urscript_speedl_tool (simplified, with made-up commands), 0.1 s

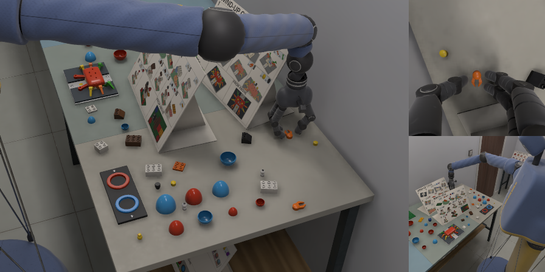R 282 1173 1379, 0 100 1, -99 0 -13, 34, tips 0 -30 177, 15 26 178, -15 27 178. Base. Camera 1999, 1 66 75, 100 -1 0

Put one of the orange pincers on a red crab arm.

speedl(in_tool([0.001, 0.002, -0.097, 0.00, 0.00, 0.00]), a=5)
rq_move(202)
set_thumb([0.000, 0.000, 0.000])
set_index([0.000, 0.000, 0.000])
set_middle([0.000, 0.000, 0.000])
set_base([0.000, 0.000, 0.00])
